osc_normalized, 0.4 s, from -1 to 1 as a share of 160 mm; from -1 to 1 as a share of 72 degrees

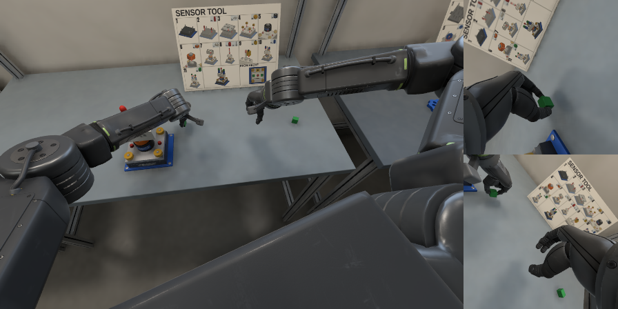R 489 -263 132, 0 0 -100, 100 -1 0, 33, tips 12 16 105, 19 62 106, 5 62 106, -8 33 56, -18 33 50. L 642 -55 42, 14 24 -96, -87 50 0, 10, tips 13 -22 104, 13 -52 105, 5 -37 56, -8 -34 51, -18 -34 45. Base. Head -23 57. Camera 119 -30 582, 50 -21 -84, -39 -92 0

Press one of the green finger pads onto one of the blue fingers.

[0.000, 0.000, 0.000, 0.000, 0.000, 0.000, 0.17, 0.000, 0.000, 0.000, 0.000, 0.000, 0.000, 0.000, 0.000, 0.000, 0.000, 0.000, 0.000, 0.000, 0.000, 0.000, 0.167, 0.370, 0.424, -0.003, 0.001, 0.058, 1.00, 0.000, 0.000, 0.000, 0.000, 0.000, 0.000, 0.000, -0.001, -0.008, 0.001, 0.001, -0.013, -0.001, -0.007, -0.009, 0.000, 0.000, 0.000, 0.000, 0.000]
